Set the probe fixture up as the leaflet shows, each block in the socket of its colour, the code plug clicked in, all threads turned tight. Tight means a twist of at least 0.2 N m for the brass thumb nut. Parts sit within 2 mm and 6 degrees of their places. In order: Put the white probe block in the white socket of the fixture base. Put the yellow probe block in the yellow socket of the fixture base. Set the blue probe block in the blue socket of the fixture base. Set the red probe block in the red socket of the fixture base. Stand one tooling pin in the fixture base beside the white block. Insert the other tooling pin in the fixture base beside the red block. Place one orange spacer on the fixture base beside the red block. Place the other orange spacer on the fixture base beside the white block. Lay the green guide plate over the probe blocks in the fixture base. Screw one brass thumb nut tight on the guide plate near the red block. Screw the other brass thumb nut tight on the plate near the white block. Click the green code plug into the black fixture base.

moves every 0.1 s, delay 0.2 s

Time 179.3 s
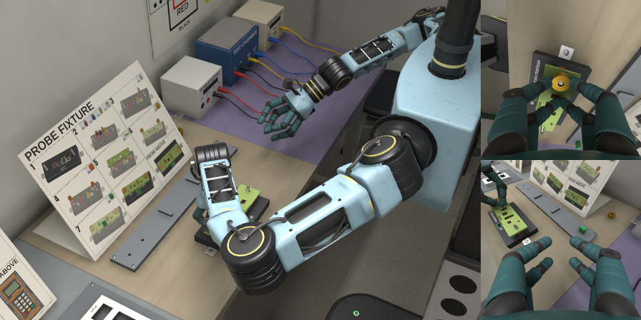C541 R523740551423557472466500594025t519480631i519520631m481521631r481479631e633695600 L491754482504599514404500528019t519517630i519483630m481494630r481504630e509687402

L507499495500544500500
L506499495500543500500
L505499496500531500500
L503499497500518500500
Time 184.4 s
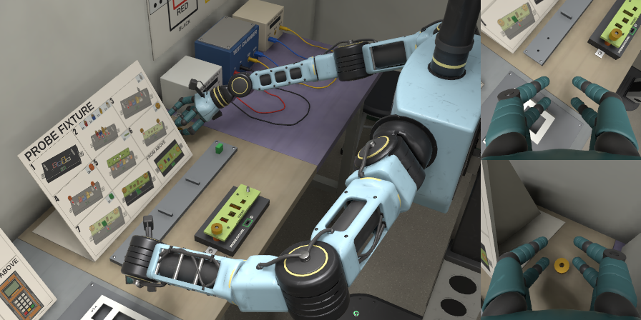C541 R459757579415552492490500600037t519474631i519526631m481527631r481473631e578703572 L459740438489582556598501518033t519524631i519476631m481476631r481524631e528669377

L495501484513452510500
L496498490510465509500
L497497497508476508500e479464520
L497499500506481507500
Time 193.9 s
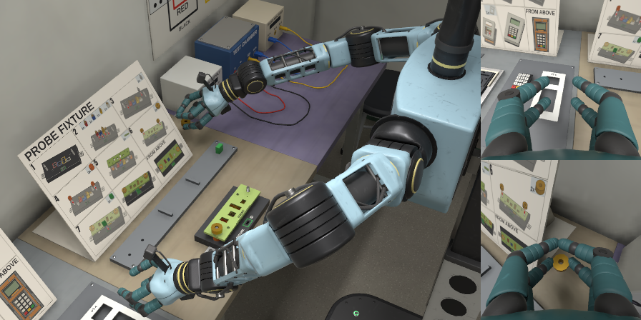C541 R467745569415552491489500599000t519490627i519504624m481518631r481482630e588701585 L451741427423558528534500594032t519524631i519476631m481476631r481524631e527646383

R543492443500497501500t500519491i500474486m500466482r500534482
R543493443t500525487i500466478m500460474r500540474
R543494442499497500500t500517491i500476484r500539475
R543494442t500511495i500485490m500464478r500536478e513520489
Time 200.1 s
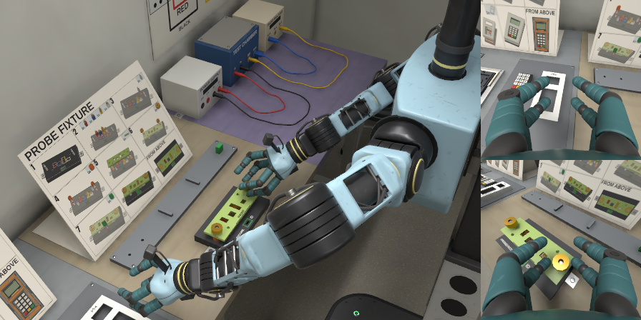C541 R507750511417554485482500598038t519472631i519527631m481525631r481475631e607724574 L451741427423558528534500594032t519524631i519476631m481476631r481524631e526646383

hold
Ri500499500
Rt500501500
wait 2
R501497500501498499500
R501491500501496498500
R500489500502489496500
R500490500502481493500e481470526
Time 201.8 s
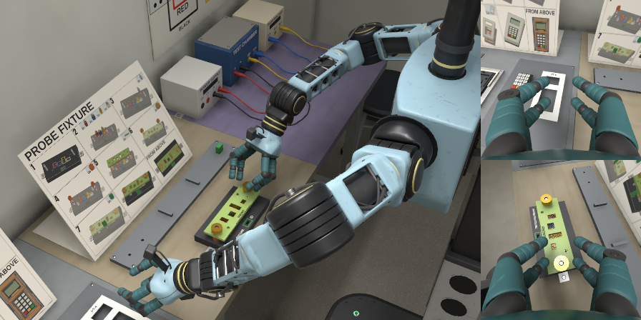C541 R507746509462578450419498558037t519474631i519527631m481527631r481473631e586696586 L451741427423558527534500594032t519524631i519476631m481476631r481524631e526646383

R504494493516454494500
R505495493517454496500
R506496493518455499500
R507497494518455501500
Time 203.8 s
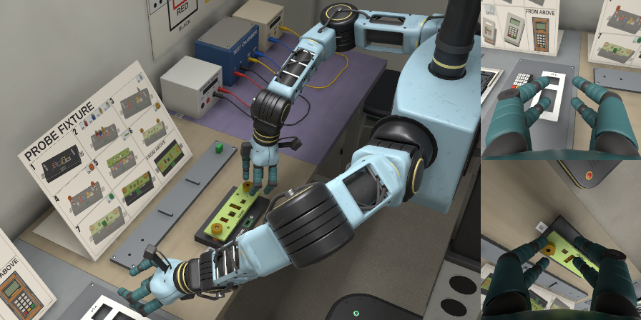C541 R513746507487599495538500407037t519474631i519527631m481527631r481473631e566677570 L451741427423558528534500594032t519524631i519476631m481476631r481524631e526646383

R496501501500452500500
R495501501500452500500
R495502500500452500500
R494503500500454501500
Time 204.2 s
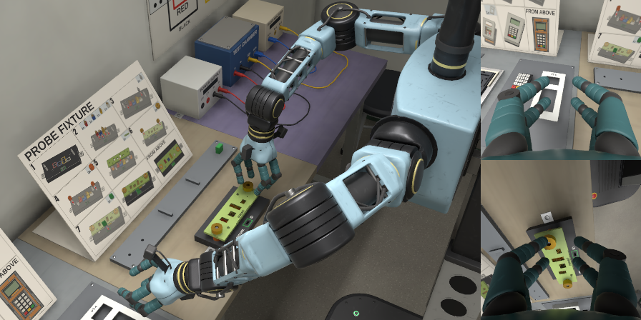C541 R512746507491599490576500435037t519474631i519527631m481527631r481473631e566677570 L451741427423558528534500594032t519524631i519476631m481476631r481524631e526646383

R495503499500458501500e495502490
R495504499500464501500e495503489
R496505499500471501500e496503490
R498507500500479500500e497503492
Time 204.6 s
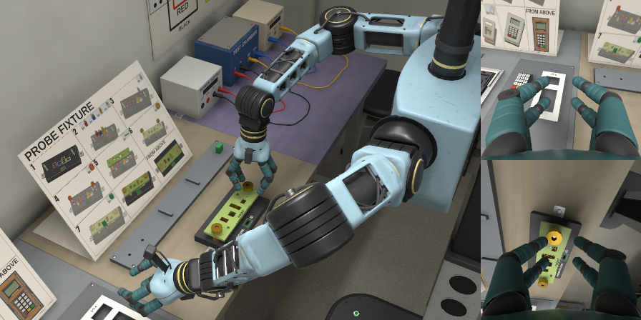C541 R510747507497599487598500479037t519474631i519527631m481527631r481473631e565678568 L451741427423558527534500594032t519524631i519476631m481476631r481524631e526646383

R499507500500486500500
hold
hold
hold
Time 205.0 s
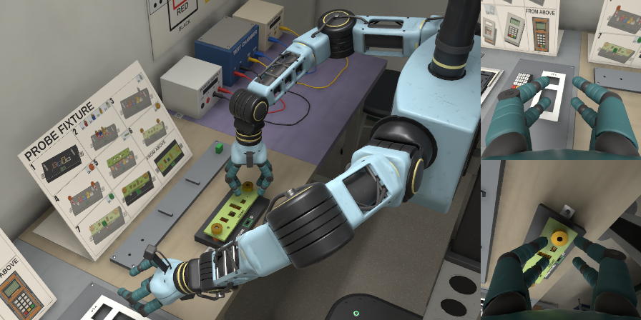C541 R509750507501599486600500504037t519474631i519527631m481527631r481473631e564679565 L451741427423558527534500594032t519524631i519476631m481476631r481524631e526646383

hold
Rt500501500i500499500m500498500r500501500
R501500501t500503499i500495499m500495499r500505499
R501501500t500510498i500485496m500484496r500515496
R501502500t500504500i500494499m500494499r500506499
R501502500t500510498i500486496m500485496r500514496
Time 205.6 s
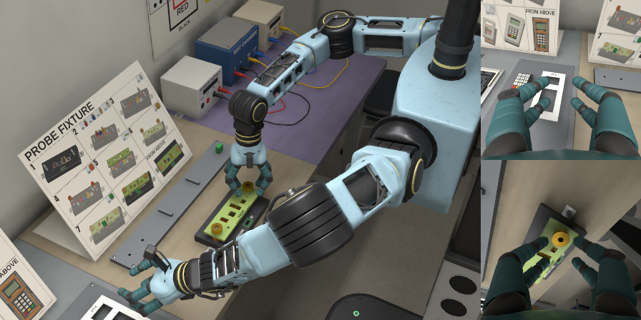C541 R509750507501599486600500504033t519475631i519524631m481524631r481475631e564679565 L451741427423558528534500594032t519524631i519476631m481476631r481524631e526646383

Rt500496501i500506502m500507502r500494502
Rt500495501i500508502r500493502
Rt500493502i500509503
R501501500t500497501i500505501
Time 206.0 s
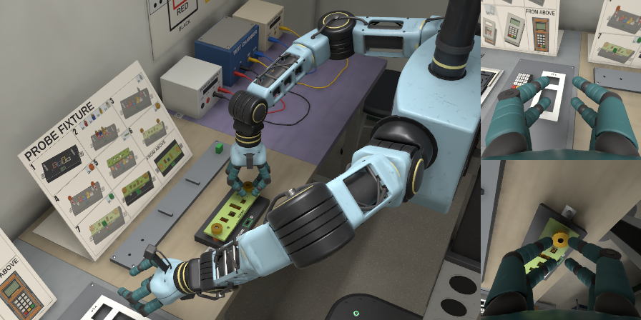C541 R509751507501599487600500504027t519478630i519521630m481519630r481481630e564680565 L451741427423558528534500594032t519524631i519476631m481476631r481524631e526646383

Ri500501500
hold
Ri500499500
Rt500506500i500494500m500495500r500504500
Ri500490500
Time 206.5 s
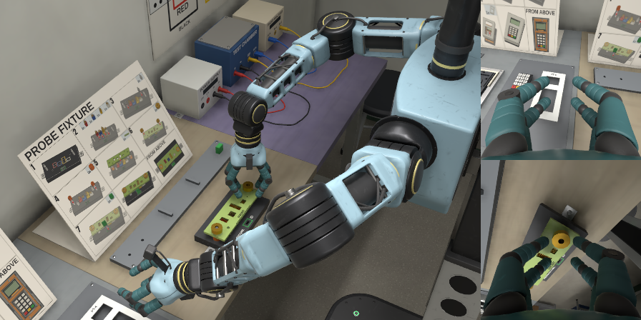C541 R508751507501599486600500504034t519475632i519525631m481524631r481476631e564680565 L451741427423558528534500594032t519524631i519476631m481476631r481524631e526646383

R501500501t500506500i500495500m500495500r500504500
R501501501t500506500i500494500m500495500r500504500
R501502501t500501499i500500499m500495500r500504500
Rr500504500
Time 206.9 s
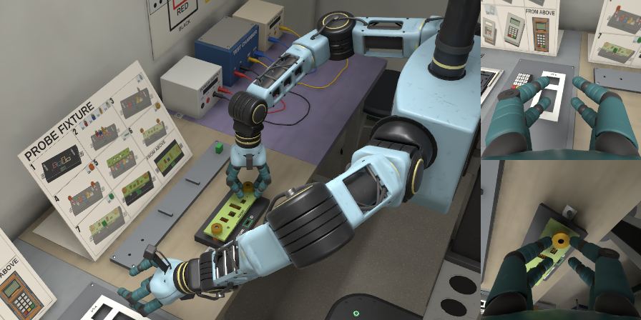C541 R508751507501599486600500504023t519481632i519520632m481519631r481480631e564680565 L451741427423558528534500594032t519524631i519476631m481476631r481524631e526646383

R501501500500504500500t500507498i500490497m500493498r500507498
R498500501500524500500t500518493i500474489m500479489r500521490
R495500501500548501500t500527487i500461478m500467479r500532480
R493500503500565501500t500528485i500459475m500469478r500530479
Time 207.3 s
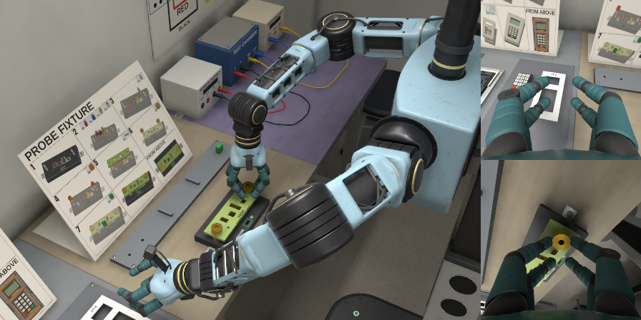C541 R508752507501599487600500501021t519482631i519519631m481513630r481486630e564680564 L451741427423558528534500594032t519524631i519476631m481476631r481524631e526646383

R493500505499574501500t500526487i500462478m500478485r500522486e500497502
R494500507499577500500t500524489i500464480m500480487r500520488e499495500
R495499508499578500500m500481488r500519489
R498500509500578500500t500523489i500466481
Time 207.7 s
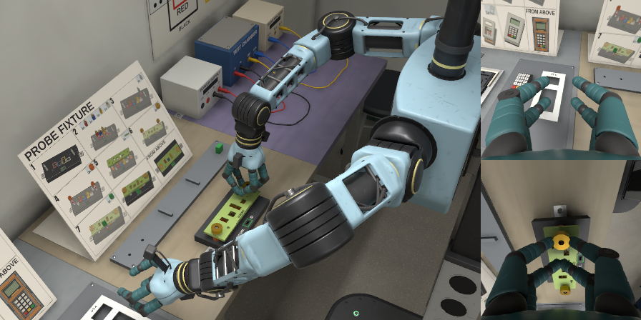C541 R505752508491599490578500437018t518484630i519518631m481504626r481494626e564680566 L451741427423558528534500594032t519524631i519476631m481476631r481524631e526646383

R500500509500578500500t500523490i500466482m500482489r500518490
R502500509500578501500t500522490i500467483
R504500509500578501500m500483490r500517490e497501492
R506500508500578500500i500469483e496503489
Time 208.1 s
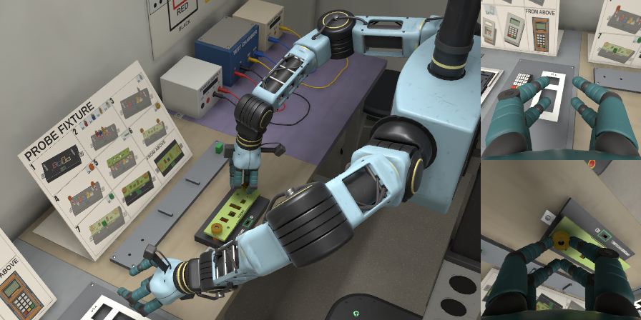C541 R504752511487599500502500400019t518483631i519518631m481504626r481494627e564679565 L451741427423558528534500594032t519524631i519476631m481476631r481524631e526646383

R508500507500578500500t501521491i500469484m500484491r500516491e496503489
R509500505500578500500e497507489
R510500504500578500500i500470485e498506491
R511500501500578500500m500485491r500515492
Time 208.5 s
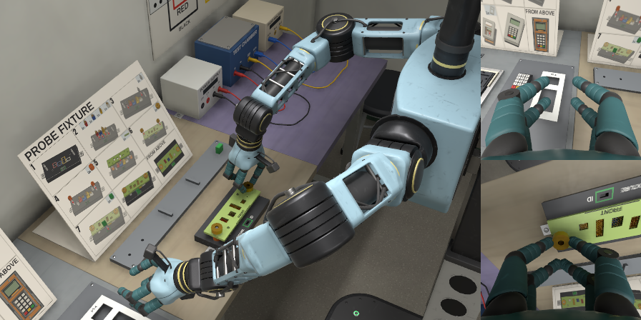C541 R505752515491599510425500434019t518483631i519518631m481505627r481494627e563680563 L451741427423558528534500594032t519524631i519476631m481476631r481524631e526646383

R511500499500579500500
R511500497500579500500
R510500495500578500500t500520492i500471486m500486492r500514492e500510494
R509500493500578500500e501509496
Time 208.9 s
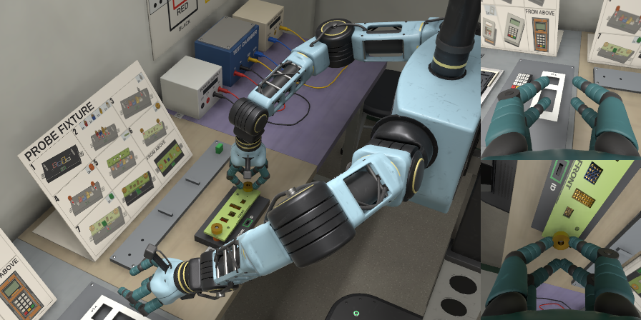C541 R509752516502599513401500516019t519483631i519518631m481505627r481494627e563683560 L451741427423558527534500594032t519524631i519476631m481476631r481524631e526646383

R507500491500578500500e501510496
R505500490500578500500i500472486e502510498
R503500489500578500500r500513493e503510500
R501500489500578500500t501519492i500472487m500487493e504510502
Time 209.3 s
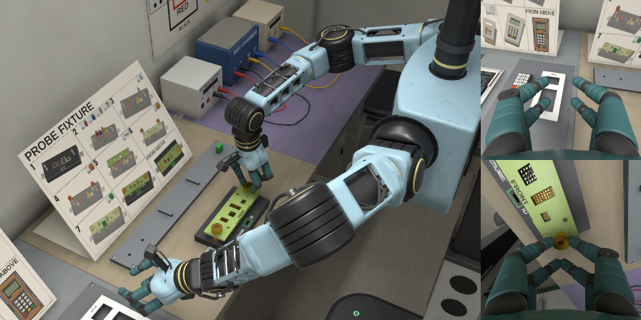C541 R512752513512599506458500591019t518483631i519518631m481505627r481494627e563687559 L451741427423558528534500594032t519524631i519476631m481476631r481524631e526646383

R499500490500575500500e505510504
R499500493499554500500
R499500496499531500500
Rt500517493i499473487m500488493r500512494
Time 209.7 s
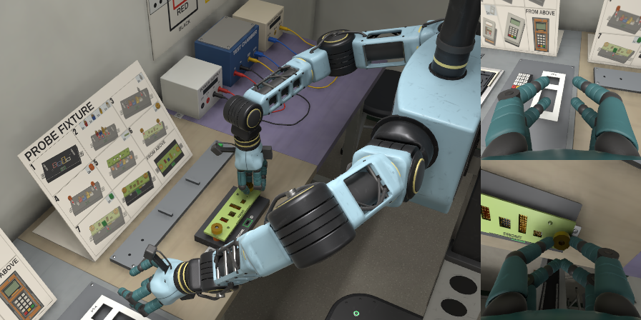C541 R512752509513599495536500593019t519484631i519519631m481505627r481494627e565690560 L451741427423558528534500594032t519524631i519476631m481476631r481524631e526646383

hold
Rr500511494
Rm500489494
hold
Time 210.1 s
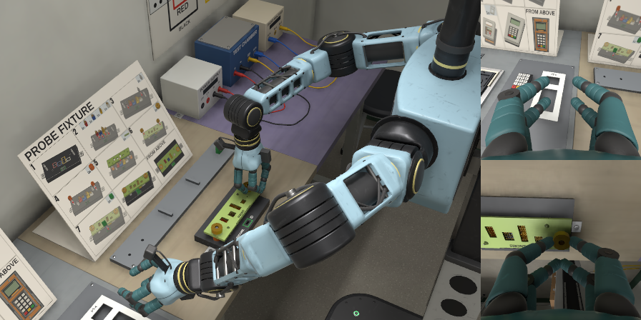C541 R512752509512599494547500588019t519484631i519519631m481505627r481494627e565690561 L451741427423558528534500594032t519524631i519476631m481476631r481524631e526646383

Rt500509497i500486495m500494497r500506497
R501499501t501500500i500500501m500499500r500500501
R501498501t500498500i500502500m500502500r500498500
R501497501t500496500i500504500m500504500r500496500
R501497502500487500500t500493500i500506499m500511501r500490501
R503498505500465500500t500493500m500513503r500488503
R503499507500445500500t500496500i500501500m500513503r500489503
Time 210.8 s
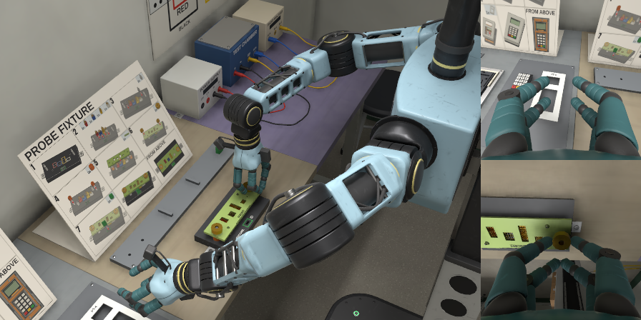C541 R512752509512599493546500589026t519480631i519522632m481508627r481491627e565690561 L451741427423558528534500594032t519524631i519476631m481476631r481524631e526646383

R502499509500433500500i500499500m500509502r500492502e495490494
R500499510500429500500t500501500m500506501r500495501e495489495
R498499510500427500500m500504501e495488496
R497499509500427500500r500498501e496488498
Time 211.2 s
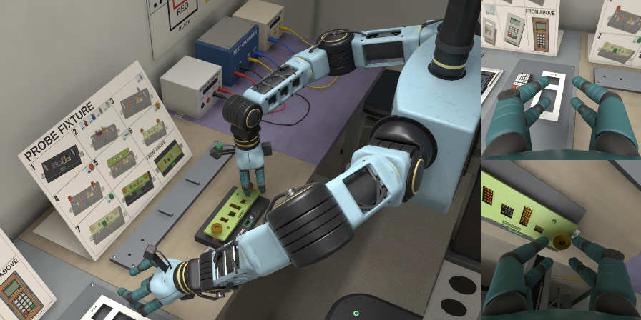C541 R512751511514599501489500599033t519475631i519525631m481521630r481479630e564689560 L451741427423558528534500594032t519524631i519476631m481476631r481524631e526646383

R495499508500426500500
R494499506500426500500
R492499504500426500500r500499500
R492500503501427500500e499492502
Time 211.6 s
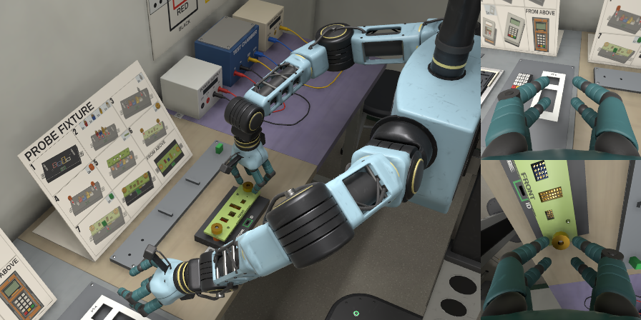C541 R511751514508599511420500560032t519476631i519524631m481524631r481477631e563685559 L451741427423558528534500594032t519524631i519476631m481476631r481524631e526646383

R491499500500427501500e500491505
R492499499500426501500e500491506
R493499497500426500500e501492507
R494499495501426500500e502494507
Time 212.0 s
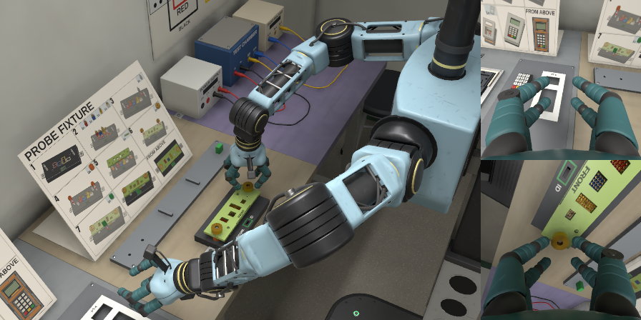C541 R507751515497599513402500482032t519476631i519524631m481524631r481476631e563682560 L451741427423558528534500594032t519524631i519476631m481476631r481524631e526646383

R495500493500426500500e502495507
R496499492500427500500
R498499491500427500500
R500499491500426501500
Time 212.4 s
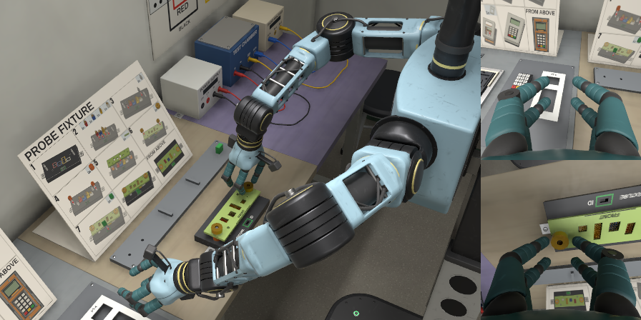C541 R505751513488599507447500415032t519476631i519524631m481524631r481476631e563680563 L451741427423558528534500594032t519524631i519476631m481476631r481524631e526646383

R502500490500426501500
R504500491500426501500e501498503
R506499492500426500500
R507499493500426500500
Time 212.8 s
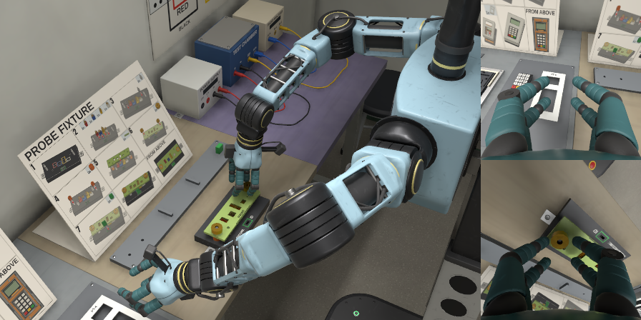C541 R504751510487599496527500404032t519476631i519524631m481524631r481476631e564680565 L451741427423558528534500594032t519524631i519476631m481476631r481524631e526646383

R509499494500426500500
R510500496500426501500
R511499498500426501500e498502495
R511499500500426500500e497499493
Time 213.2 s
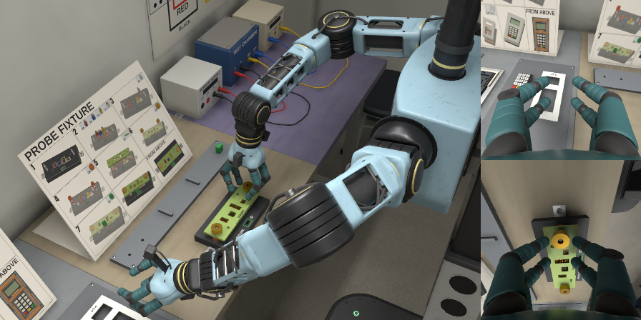C541 R507751507495599487593500464032t519476631i519524631m481524631r481476631e564680565 L451741427423558528534500594032t519524631i519476631m481476631r481524631e526646383

R511499502500427500500
R509499502499439500500
R506499502499461500500
hold
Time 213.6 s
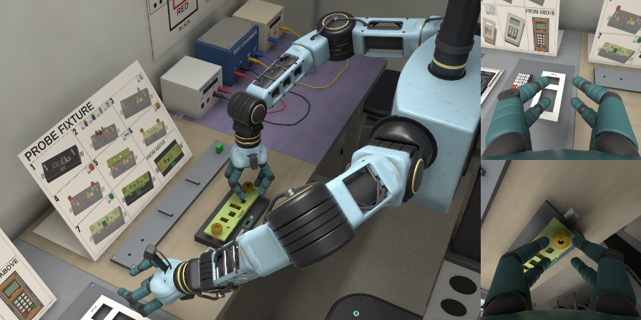C541 R510751507505599487594500534032t519476631i519524631m481524631r481476631e564680564 L451741427423558528534500594032t519524631i519476631m481476631r481524631e526646383

R502500501500493500500
hold
hold
hold
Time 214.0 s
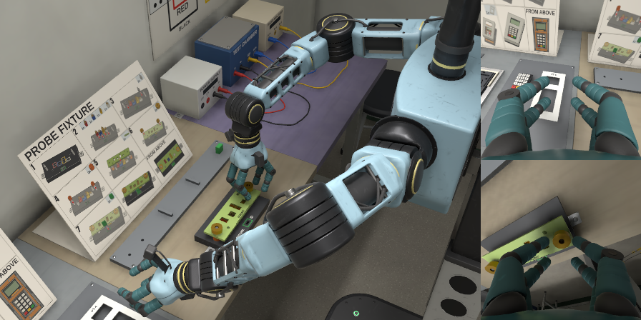C541 R511751507508599488583500556032t519476631i519524631m481524631r481476631e563681563 L451741427423558528534500594032t519524631i519476631m481476631r481524631e526646383

R502500500t500505500i500495500m500495500r500505500
R502501500
Rt500505500i500495500r500505500
R502502501t500505500m500495500r500505500
Rt500505500i500500499m500495500r500505500
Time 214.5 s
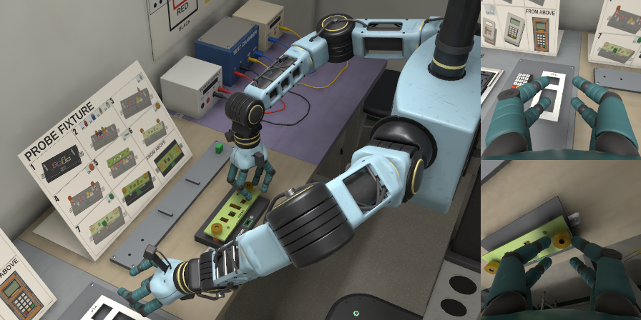C541 R511751507508599488583500556026t519479631i519521631m481521631r481479631e563681563 L451741427423558528534500594032t519524631i519476631m481476631r481524631e526646383

R501501500500504500500t500501500i500498499m500499500r500501500
R499500499500523500500t500511496i500481493m500485494r500515494
R496500499500545500500t500521490i500466484m500472485r500529484e502500504
R494500499500562500500t500526485i500460476m500465477r500535477e502499505
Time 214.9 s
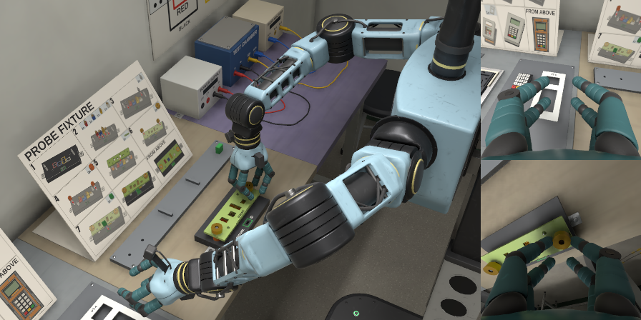C541 R511752507508599488583500555023t519482632i519521631m481516631r481483631e563681563 L451741427423558528534500594032t519524631i519476631m481476631r481524631e526646383

R492500500500570500500t500525486i500463478m500477484r500523484e502497505
R492499501500574500500t500525488i500464480m500478487r500522487e502496505
R492499503500575501500t500525488m500478486r500522486e501498503
R493499505500575501500t500527487i500462477m500476484r500524484e500498501
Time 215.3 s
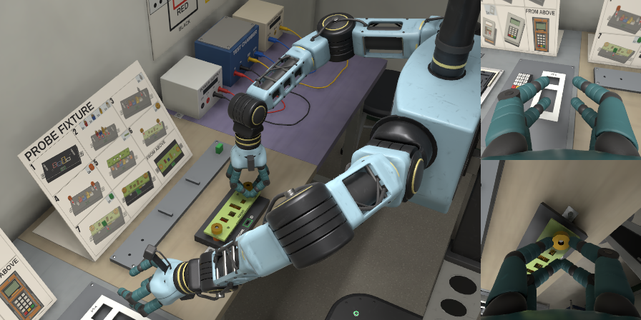C541 R508752507500599486600500501018t518483630i519517630m481505626r481495626e564681565 L451741427423558528534500594032t519524631i519476631m481476631r481524631e526646383

R495499507500575501500t500526487i500463478e499498499
R496499508499575500500i500463479m500477485r500523485e499496499
R498499509499575500500t501525488i500464480m500478486r500522486
R500499509500575500500
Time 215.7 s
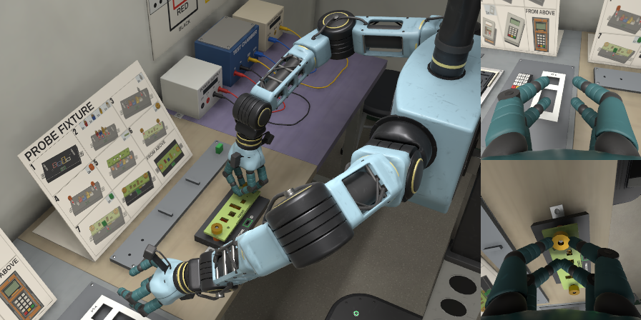C541 R505752508490599491567500426018t518483630i519517630m481505626r481495626e564680566 L451741427423558528534500594032t519524631i519476631m481476631r481524631e526646383

R502499509500575500500i500465480m500479486r500521486
R505499509500575500500
R507499508500575501500t500524489i500466481m500479487r500521487e497504491
R508499507501575500500e497502490
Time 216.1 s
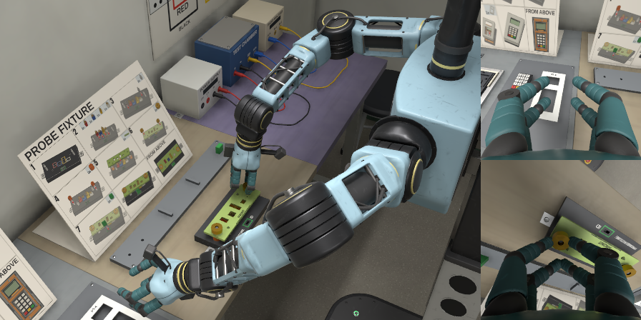C541 R504752512487599501490500400018t519483630i519517631m481505627r481495627e564680565 L451741427423558527534500594032t519524631i519476631m481476631r481524631e526646383

R510499505500575500500
R511499504500574500500
R511499502500574500500i500467482m500480487r500520487
R512499499500575500500e498508490
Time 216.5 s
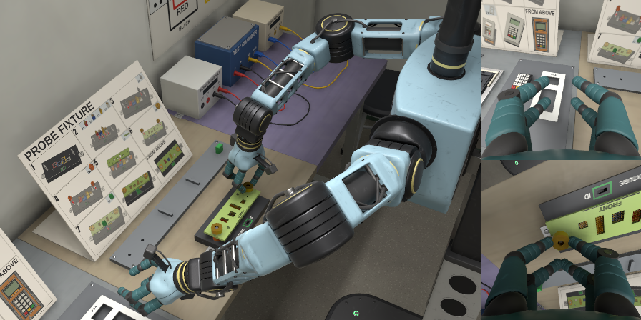C541 R506752515493599512414500449018t518483630i519517631m481505627r481495627e563681562 L451741427423558528534500594032t519524631i519476631m481476631r481524631e526646383

R512499498500575500500e498508491
R511499495500575500500e499509492
R510499494500575500500e500508495
R508499492500575500500
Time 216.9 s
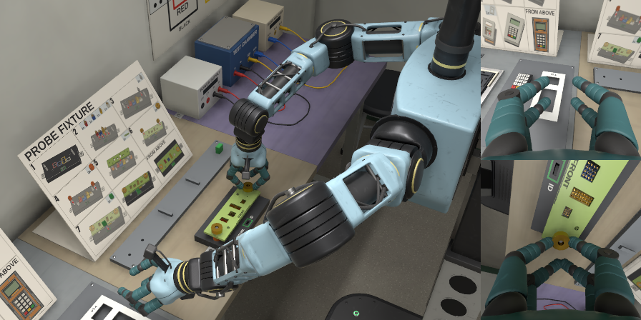C541 R509752516502599513402500520018t518483630i519518631m481505627r481495627e563683560 L451741427423558528534500594032t519524631i519476631m481476631r481524631e526646383

R507499491499575500500t500523489m500481488r500519488
R505499490499574500500
R503499489499574500500e503510501
R501499489499575500500e503509502
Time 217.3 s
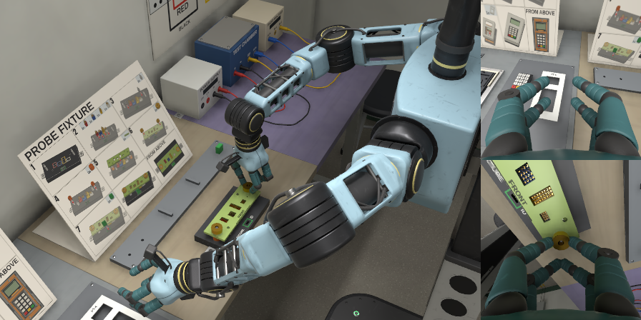C541 R512752513512599507449499586018t518483630i519518631m481505627r481495627e563686559 L451741427423558528534500594032t519524631i519476631m481476631r481524631e526646383

R499499490499571500500
R499499493499552500500
hold
R500499498500512500500
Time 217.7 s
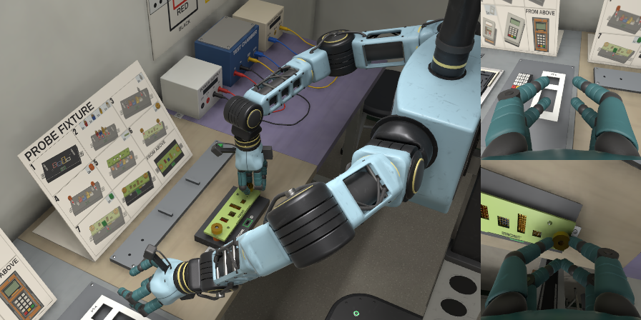C541 R513752510513599496529500596018t518483630i519518631m481505627r481495627e565690560 L451741427423558528534500594032t519524631i519476631m481476631r481524631e526646383

hold
hold
hold
hold
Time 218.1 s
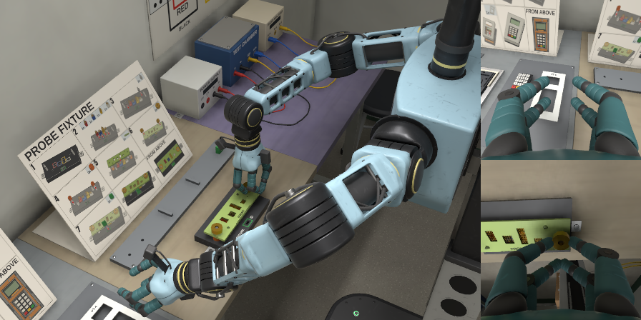C541 R512752509512599493552500585018t518483630i519518631m481505627r481495627e565691561 L451741427423558528534500594032t519524631i519476631m481476631r481524631e526646383

R501498500t500512496i499482493m500490495r500510495
Rt500499500i500499500m500499500r500499500
R501497500t500498500i500502500m500502500r500498500
R501497501500496500500t500496500i500504500m500504500r500496500
R502497503500477500500t500494500i500505499m500511501r500490501
R503498506500455500500t500494500i500505499m500513502r500488502
